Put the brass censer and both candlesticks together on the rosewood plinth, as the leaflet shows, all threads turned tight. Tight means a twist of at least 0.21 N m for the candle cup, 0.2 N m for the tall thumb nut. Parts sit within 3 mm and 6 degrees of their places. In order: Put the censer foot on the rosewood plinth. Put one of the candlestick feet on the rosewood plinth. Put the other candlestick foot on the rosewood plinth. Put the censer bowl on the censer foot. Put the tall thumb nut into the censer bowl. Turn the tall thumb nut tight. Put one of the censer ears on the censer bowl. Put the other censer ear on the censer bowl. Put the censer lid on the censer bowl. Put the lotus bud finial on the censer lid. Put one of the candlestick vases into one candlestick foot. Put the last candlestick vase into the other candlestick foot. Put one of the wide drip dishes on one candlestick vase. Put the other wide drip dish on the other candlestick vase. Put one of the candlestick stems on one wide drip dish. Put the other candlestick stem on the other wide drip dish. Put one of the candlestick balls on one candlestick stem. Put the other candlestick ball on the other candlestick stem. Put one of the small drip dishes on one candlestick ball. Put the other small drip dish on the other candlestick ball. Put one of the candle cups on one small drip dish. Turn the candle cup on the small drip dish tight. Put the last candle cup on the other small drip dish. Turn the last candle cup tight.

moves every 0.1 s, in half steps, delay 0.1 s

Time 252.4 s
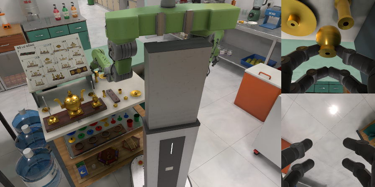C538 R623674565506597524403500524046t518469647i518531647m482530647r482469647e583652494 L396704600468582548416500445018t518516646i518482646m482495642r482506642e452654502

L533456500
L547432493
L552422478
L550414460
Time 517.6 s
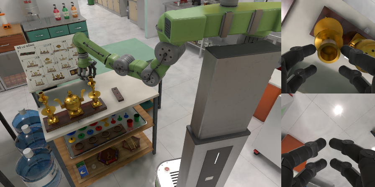C538 R677675549506597524403500523004t519490646i518510646m482510647r482490647e639656480 L409663507500600500461500408037t519526646i518474647m482474647r482526646e474622471

L503498479500376500500e505504490
L507498481500376500500e508504491
L511498482500376500500e509502492
L514498485499376501500t500494499i500509498m500509498r500492498e512502492
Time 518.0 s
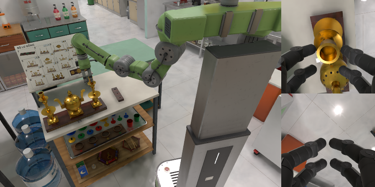C538 R677675549506597524403500523004t519490646i518510646m482510647r482490647e639656480 L410663503500600500546500411037t519526646i518474647m482474647r482526646e475623469

L513500488500394500500t500499500i500501500m500501500r500500501e513500494
L510498494500440500500t500495501i500505501m500505501r500495501e507498496
L504496496500480500500t500492501i500503501m500503501e503498500
Lt500496500i500505500m500504500r500495500
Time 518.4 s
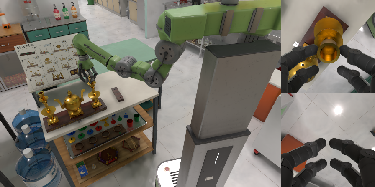C538 R677675549506597524403500523004t519490646i518510646m482510647r482490647e639655480 L412663501500600500592500461030t519523646i518477646m482477646r482523647e477623468

Lt500500499i500501500m500506500r500494500
Lt500495499i500505499m500504499r500496499
Lt500481493i500524491m500521491r500479491
Lt500470486i500539479m500535479r500465479
